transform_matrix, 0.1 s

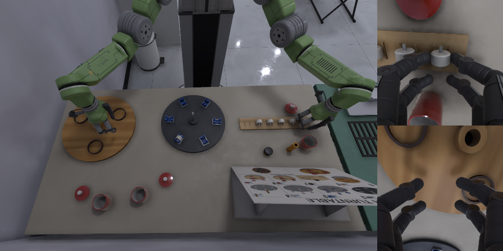R 487 -434 85, 0 0 -100, -96 -28 0, 43, tips 18 -30 147, 18 30 147, -18 29 146, -18 -30 146. L 475 426 27, 0 -10 -99, -2 99 -11, 23, tips 18 20 147, 18 -20 147, -18 -17 147, -18 18 147. Base. Camera 829 -74 774, -43 -3 -90, 0 100 -3
right matrix: 0.280 -0.960 0.002 0.487 -0.960 -0.280 0.001 -0.434 0.000 -0.002 -1.000 0.085; gripper: 0.043; thumb: 0.018 -0.030 0.147; index: 0.018 0.030 0.147; middle: -0.018 0.029 0.146; ring: -0.018 -0.030 0.146
left matrix: -1.000 -0.016 0.003 0.475 -0.016 0.994 -0.105 0.426 -0.001 -0.105 -0.994 0.027; gripper: 0.023; thumb: 0.018 0.020 0.147; index: 0.018 -0.020 0.147; middle: -0.018 -0.017 0.147; ring: -0.018 0.018 0.147
base: 0.000 0.000 0.000

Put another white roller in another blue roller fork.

right matrix: 0.280 -0.960 0.002 0.487 -0.960 -0.280 0.001 -0.434 0.000 -0.002 -1.000 0.084; gripper: 0.044; ring: -0.018 -0.029 0.146
left matrix: -1.000 -0.016 0.002 0.475 -0.016 0.994 -0.106 0.427 -0.001 -0.106 -0.994 0.028; gripper: 0.007; thumb: 0.018 0.012 0.143; index: 0.018 -0.006 0.142; middle: -0.018 -0.006 0.142; ring: -0.018 0.006 0.142
